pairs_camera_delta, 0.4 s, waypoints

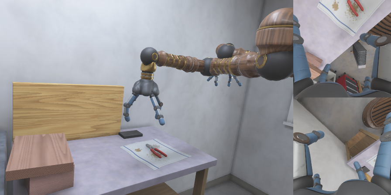R 611 -107 1583, -11 98 16, -82 1 -57, 145, tips 0 -86 179, 145 0 158, 0 79 179, -145 0 158. L -19 92 930, -11 98 16, 82 0 57, 144, tips 0 85 179, 146 0 158, 0 -78 179, -146 0 157. Camera 1385, 11 -98 -16

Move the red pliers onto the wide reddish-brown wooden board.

R: position x=+0 y=-1 z=+0 rotation rx=+0.0 ry=+0.0 rz=+0.1 grip=-28 thumb thumb_x=+0 thumb_y=+13 thumb_z=+0 index index_x=+0 index_y=+0 index_z=+0 middle middle_x=+0 middle_y=-18 middle_z=+0 ring ring_x=+0 ring_y=+0 ring_z=+0 | L: position x=+33 y=+40 z=+71 rotation rx=+0.2 ry=+0.4 rz=+0.3 grip=-29 thumb thumb_x=+0 thumb_y=-13 thumb_z=+0 index index_x=+0 index_y=+0 index_z=+0 middle middle_x=+0 middle_y=+19 middle_z=+0 ring ring_x=+0 ring_y=+0 ring_z=+0
